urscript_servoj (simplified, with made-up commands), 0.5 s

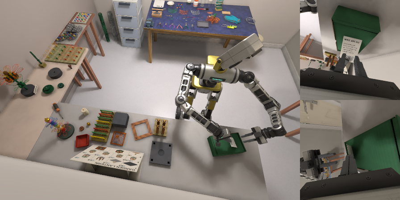R joints 82 11 -83 68 -70 46 -144, 539 134 151, 10 79 -60, 20 -61 -77, 0. L joints 51 52 -31 90 98 -84 135, 512 231 168, 22 -67 -71, 95 32 0, 26. Torso joints 355. Base. Camera 924 -357 1232, -49 -12 -86, -21 98 -2
right: servoj([1.4282, 0.1937, -1.4418, 1.1936, -1.2287, 0.8105, -2.5098])
right: rq_move(255)
left: servoj([0.8980, 0.8993, -0.5397, 1.5769, 1.7149, -1.4629, 2.3605])
left: rq_move(195)
set_torso([0.355])
set_base([0.000, 0.000, 0.0000])

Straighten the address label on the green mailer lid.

right: servoj([1.3436, 0.2327, -1.4634, 1.1643, -1.1916, 0.7757, -2.6436])
right: rq_move(252)
left: servoj([0.8636, 0.7769, -0.6202, 1.5628, 1.5945, -1.3540, 2.3848])
set_base([0.000, 0.000, -0.0002])
